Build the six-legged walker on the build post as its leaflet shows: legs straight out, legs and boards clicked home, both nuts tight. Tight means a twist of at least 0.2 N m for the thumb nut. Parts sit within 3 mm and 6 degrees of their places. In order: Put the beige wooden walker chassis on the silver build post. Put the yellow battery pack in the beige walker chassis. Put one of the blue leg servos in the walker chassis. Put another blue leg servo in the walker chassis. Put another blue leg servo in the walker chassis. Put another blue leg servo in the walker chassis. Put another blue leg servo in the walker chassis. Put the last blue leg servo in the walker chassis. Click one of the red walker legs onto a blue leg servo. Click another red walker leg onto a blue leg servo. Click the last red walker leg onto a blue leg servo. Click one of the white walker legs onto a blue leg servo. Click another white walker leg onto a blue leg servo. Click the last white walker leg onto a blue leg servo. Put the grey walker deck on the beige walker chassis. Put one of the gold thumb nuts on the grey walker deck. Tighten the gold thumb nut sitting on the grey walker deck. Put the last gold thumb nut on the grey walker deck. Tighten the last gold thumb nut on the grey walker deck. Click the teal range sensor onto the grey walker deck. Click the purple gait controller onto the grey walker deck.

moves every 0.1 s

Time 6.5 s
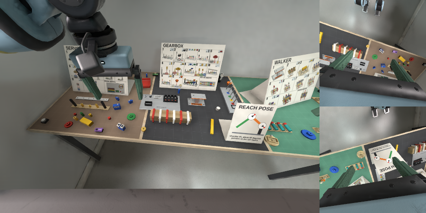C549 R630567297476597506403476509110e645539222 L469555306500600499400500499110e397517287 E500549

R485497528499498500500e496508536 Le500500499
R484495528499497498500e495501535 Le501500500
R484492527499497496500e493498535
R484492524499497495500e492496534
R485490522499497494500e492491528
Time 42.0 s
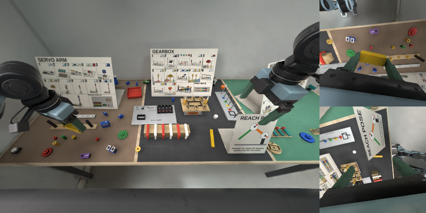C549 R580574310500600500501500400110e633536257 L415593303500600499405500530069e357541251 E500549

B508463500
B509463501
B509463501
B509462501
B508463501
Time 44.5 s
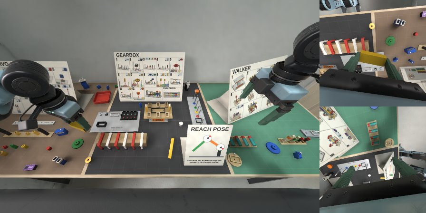C549 R580574310500600500501500400110e635536258 L420593305500600499404500529069e361541255 E500549

L538500518500496500500
L543500520500496500500
L546501521500495500500e531498541
L547501522500495500500e534497539
L546500522500495500500e537498536
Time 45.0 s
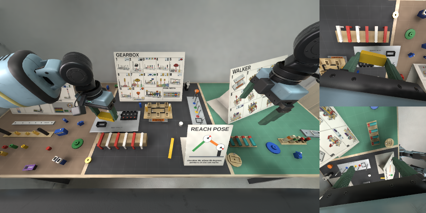C549 R580574310500600500501500400110e634536258 L445593317499600499402500520069e377541277 E500549

L546500522501495500500e539499533
L547501522501495500500e542500531
L547501522500494499500e542500527
L546500522500494499500e544499524
L546500522501495500500e546499521
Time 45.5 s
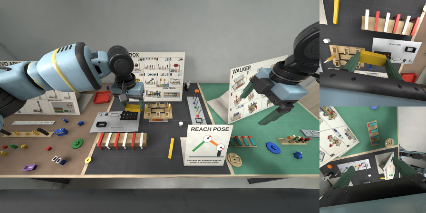C549 R580574310500600500501500400110e634536258 L470594329499600498400499510069e400540293 E500549

L546500522501495500500e548500518
L546501522501495499500e547500514
L544503521501496499500
L536510518501496500500
L527519514501497500500
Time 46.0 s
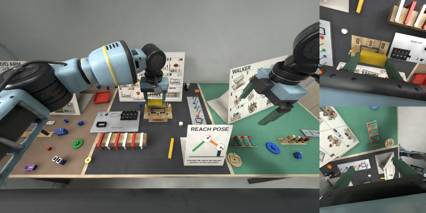C549 R580574310500600500501500400110e634536258 L493597340499600499400499501069e426541301 E500549

L515527508
L505530504
L500524501500500500500
L499514500
hold
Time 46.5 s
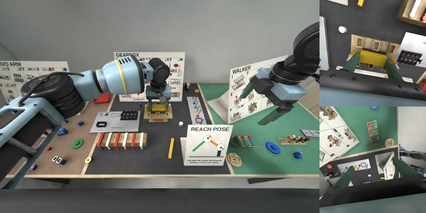C549 R580574310500600500501500400110e634536258 L496609341499600499400499501069e432548301 E500549

L500501500
hold
L500500500
hold
L499502500500499500500
L498504501
L498506502500498499500
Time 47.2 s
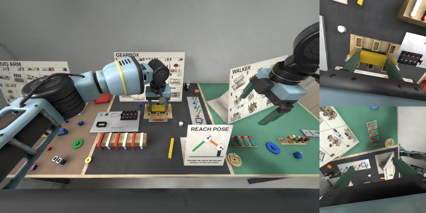C549 R580574310500600500501500400110e634536258 L495611342500600499400500499069e431549301 E500549

L498508502
L499509501500499500500e500501500
L499508500
L500505500
L500503500
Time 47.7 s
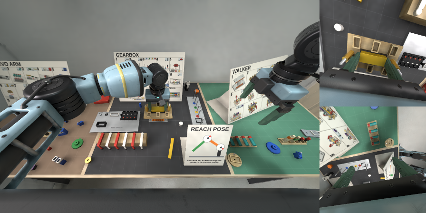C549 R580574310500600500501500400110e634536258 L495614342500600499400500498069e431550301 E500549

L500502500
hold
hold
L500502500500500500514
L500502500500500500508
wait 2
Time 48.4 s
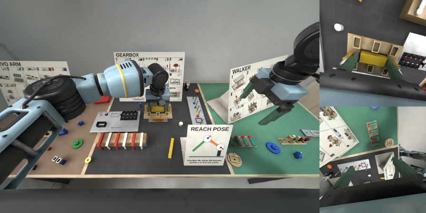C549 R580574310500600500501500400110e634536258 L495614342500600500400500498077e431551301 E500549

L499499500
L499494500
L500485500
L501477500
L500472500
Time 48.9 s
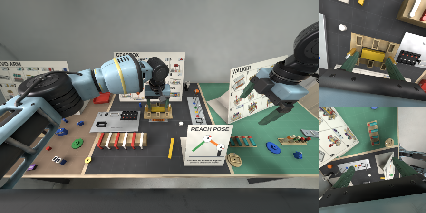C549 R580574310500600500501500400110e634536258 L495607342500600500400500498077e431548301 E500549

L500471500
L500475499
L500482499
L500490500
hold
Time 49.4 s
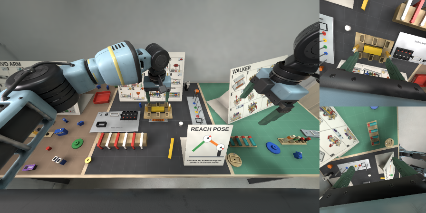C549 R580574310500600500501500400110e634536258 L495597342500600500400500498077e430542301 E500549

hold
L500500500
hold
L496500500500501500460e497497500
L488501499500503500460e488497499
L476502497500505500460e475499497
L464503496499508500468e464502494
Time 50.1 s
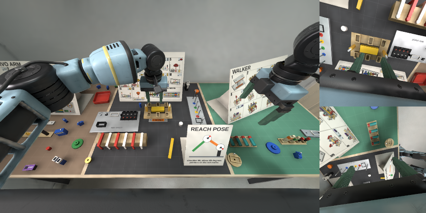C549 R580574310500600500501500400110e634536258 L489597341500600500400500502041e425542301 E500549

L455503495499510500500e457502491
L450504494500512500500e454502488
L448504494500512500500e454502485
L448504494500512500500e455502482
L448504494500512500500e459502481
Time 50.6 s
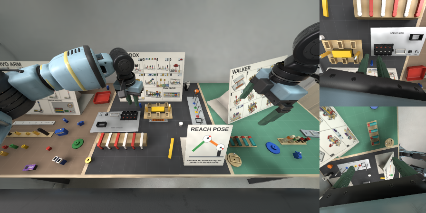C549 R580574310500600500501500400110e634536258 L462599338500600500403500524024e400543294 E500549

L448504494500512500500e461501479
L449504494500512501500e464501477
L449504495500512501500e467501476
L449503495500512500500e469500475
L448505494499512500500
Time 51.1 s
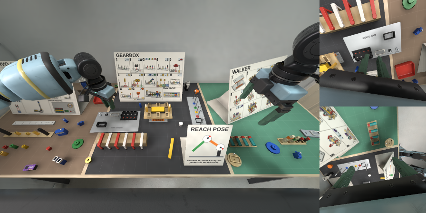C549 R580574310500600500501500400110e634536258 L434602335500600500411500546024e380544280 E500549

L448504494500512500500
L448504494500512501500
L449504494500512501500
L449504494500512500500
L450505495500511500500e483498476
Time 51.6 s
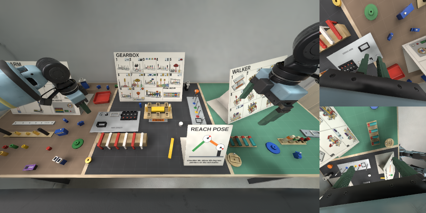C549 R580574310500600500501500400110e634536258 L408604332500600500423500563024e367545265 E500549

L452507495500511501500e486498478
L461511496501509501500e490502483
L473517497501506500500e494504489
L485520498500504500500
L494516500
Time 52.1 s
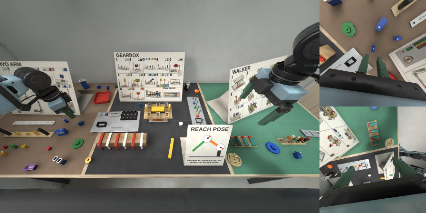C549 R580574310500600500501500400110e635536258 L387611329500600500435500576024e362546257 E500549

L499510500
hold
hold
hold
L500505501
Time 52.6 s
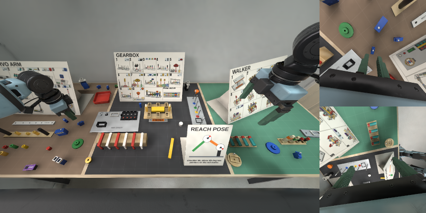C549 R580574310500600500501500400110e634536258 L386614329500600500435500576024e362547257 E500549

L500512501499500500500
L501519500
L501524500499500500500
L500525500
L500521501
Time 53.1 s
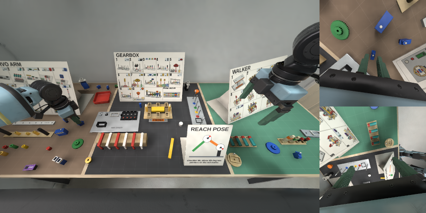C549 R580574310500600500501500400110e634536258 L387625329500600498435501576024e363551259 E500549

L501515501
L500510500
hold
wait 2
L500500500500500500476
hold
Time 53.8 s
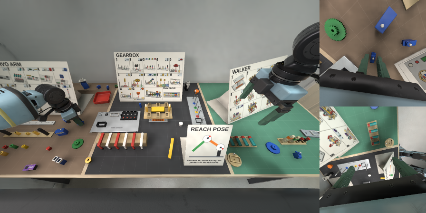C549 R580574310500600500501500400110e634536258 L387629329500600499435501576024e364552260 E500549

hold
hold
hold
hold
L500497500
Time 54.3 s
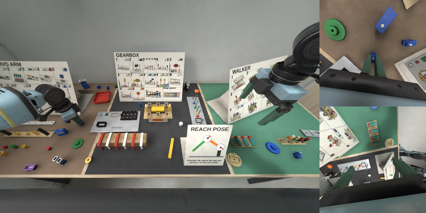C549 R580574310500600500501500400110e634536258 L387629329500600499435501576011e364552260 E500549

L500493500
L500484500
L500472500e497487498
L500461500
L502453500
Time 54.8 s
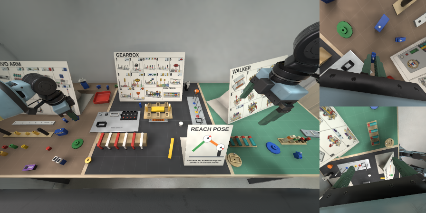C549 R580574310500600500501500400110e634536258 L387614329500600499435501576011e363547259 E500549

L508455501500505500500
L518464503499513500500
L531476507499521501500
L543487510500528501500
L549494511500533500500e518496526
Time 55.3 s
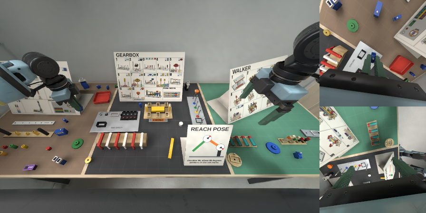C549 R580574310500600500501500400110e634536258 L403599333499600499466501594011e366543264 E500549

L552496511500535499500e521495528
L552495512501535499500
L552496511501535500500
L552495511500535500500
L552496511500535500500
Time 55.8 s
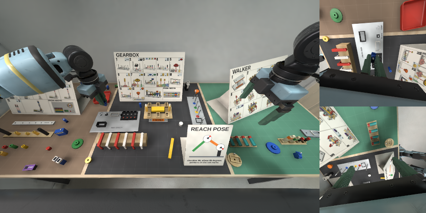C549 R580574310500600500501500400110e634536258 L431597339499600499533501594011e380542280 E500549

L552496512500535500500e534496526
L552496511500535500500e538495526
L552495511500535499500e538497523
L552496511501535499500e540498521
L552495512501535500500e544498519
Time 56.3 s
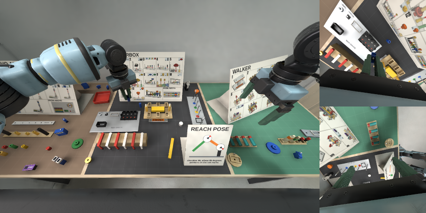C549 R580574310500600500501500400110e634536258 L460594346500600499585501552011e401541294 E500549

L552495512501535500500e547497517
L548501510500532500500
L541507509500528500500
L530515506501521499500
L516524504501511499500
